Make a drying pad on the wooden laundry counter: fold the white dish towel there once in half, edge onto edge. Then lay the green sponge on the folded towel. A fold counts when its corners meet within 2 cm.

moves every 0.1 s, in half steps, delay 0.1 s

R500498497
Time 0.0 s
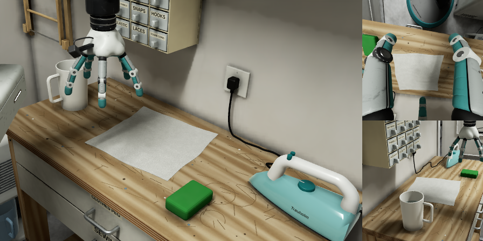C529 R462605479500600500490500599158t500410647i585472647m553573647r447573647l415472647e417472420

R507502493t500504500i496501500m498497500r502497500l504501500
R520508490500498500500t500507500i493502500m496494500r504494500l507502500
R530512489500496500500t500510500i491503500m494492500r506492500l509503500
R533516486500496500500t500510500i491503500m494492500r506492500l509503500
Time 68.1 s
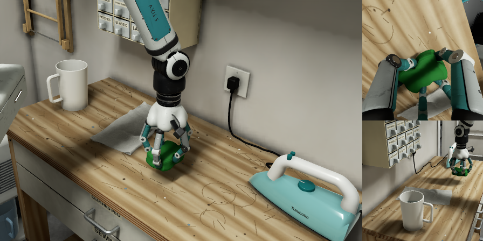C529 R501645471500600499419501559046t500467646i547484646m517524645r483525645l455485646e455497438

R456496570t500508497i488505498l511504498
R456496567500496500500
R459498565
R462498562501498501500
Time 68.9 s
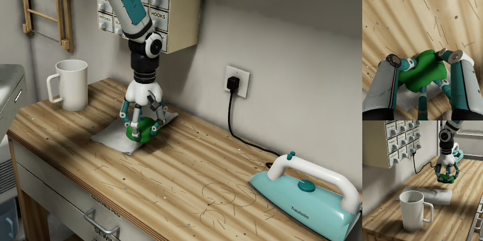C529 R484645501500600500416500554045t500467646i546484646m516524646r483524645l456485646e445501453

R465506553
R465512553
R466518549503498500500
R469522547
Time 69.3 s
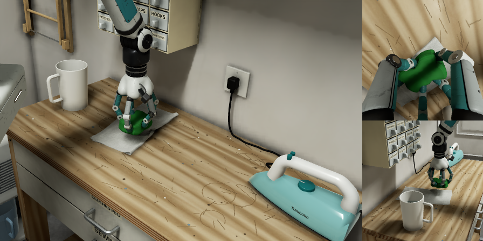C529 R477647513500600499416500554045t500467646i546484646m516524646r483524645l456485646e442505460

R474522540
R479522530
R488522516
R494520505500498500500
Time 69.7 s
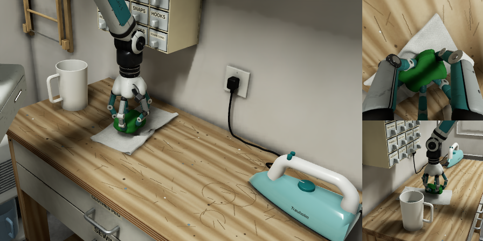C529 R472652522500600500415500553044t500467646i546484646m516524646r483524645l456485646e440510465

R497520500
R499518499
R497510497
hold
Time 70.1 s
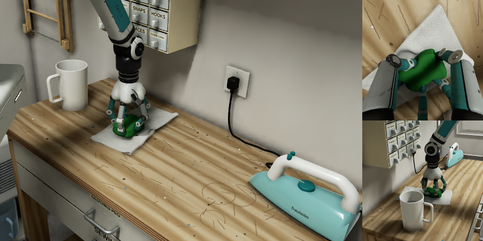C529 R471657523500600500415500552044t500467646i546484646m516524646r483524645l456485646e440514468

hold
hold
Rm494491496
Rt500497500i497502499m501500499r499501500l503502499
Rt500477502i510497501m515519502r486519503l488497501
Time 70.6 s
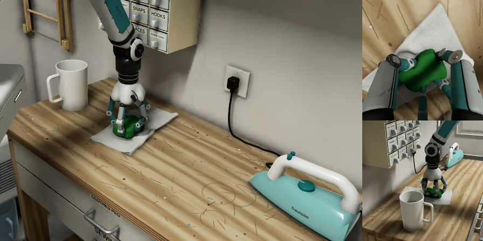C529 R471657523500600500415500552045t500467646i546484646m516524646r483524645l456485646e440514468

Rt500465501i519494500m523531501r477531501l479494501
R499498499t500468499i518495500m522530499r478529499l480495500
Rt500482498i514496499m515520497r485520497l485496499
Rt500494499i506499499m506508498r494508498l494498499
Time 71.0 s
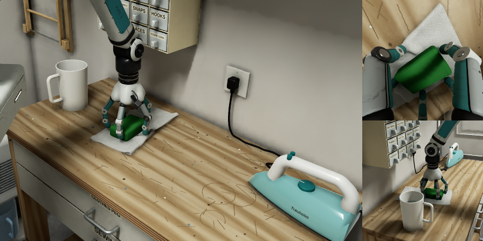C529 R471657523500600500415500552119t500431647i566478647m539554648r461554648l435479647e440514468

Ri501500500m501501500r499501500l499500500
Ri498501500l502500500
hold
R499494499
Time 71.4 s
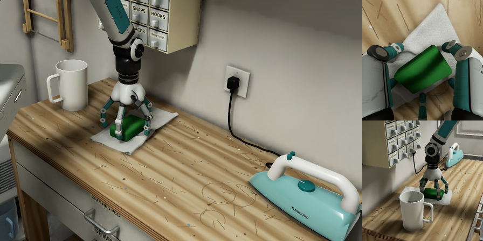C529 R471657523500600500415500552127t500429647i568478647m542558647r458558647l432478647e440514468

R499474499
R497454497
R499442496
R499440496
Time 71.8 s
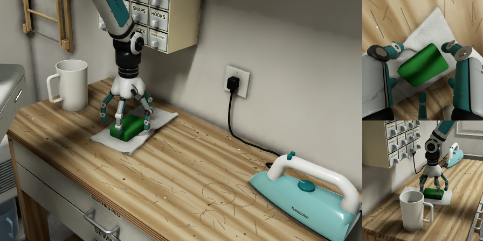C529 R471651523500600500415500552127t500429647i568478647m542558647r458558647l432478647e439511466

R502440487
R507440475
R515438457
R518436443
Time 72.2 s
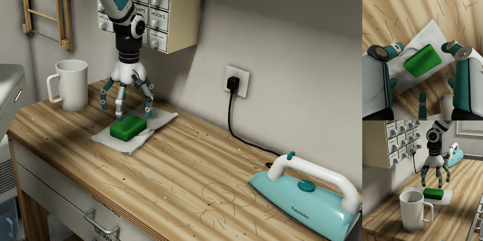C529 R472638520500600500415500552127t500429647i568478647m542558647r458558647l432478647e437502460

R522434429
R522438426
R514460450
hold
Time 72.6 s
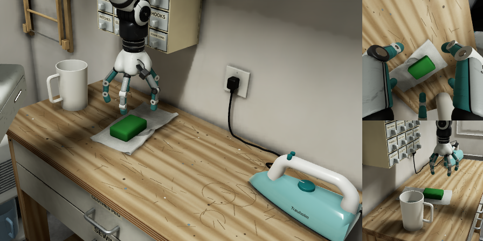C529 R477625505500600501415500552127t500429647i568478647m542558647r458558647l432478647e436490448

hold
hold
hold
hold
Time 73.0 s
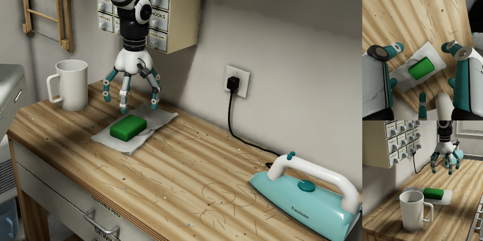C529 R477625505500600500415500552127t500429647i568478647m542558647r458558647l432478647e436489446

hold
R497496497
hold
hold
hold
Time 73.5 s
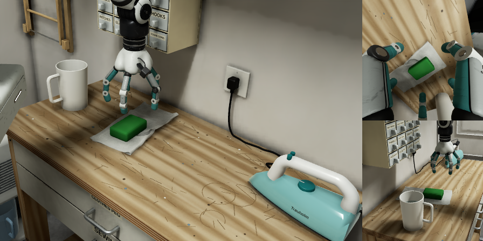C529 R477625505500600500415500552127t500429647i568478647m542558647r458558647l432478647e435489446

hold
hold
hold
hold
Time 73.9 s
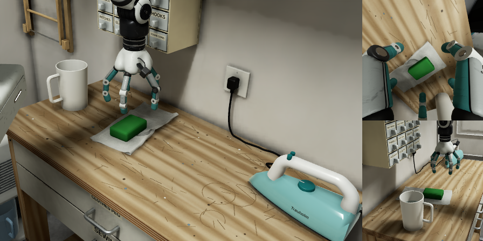C529 R477625505500600500415500552127t500429647i568478647m542558647r458558647l432478647e435489446

hold
hold
hold
hold
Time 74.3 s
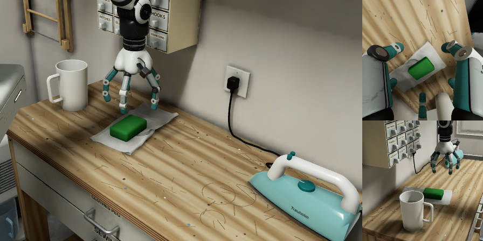C529 R477625505500600500415500552127t500429647i568478647m542558647r458558647l432478647e435489446

done
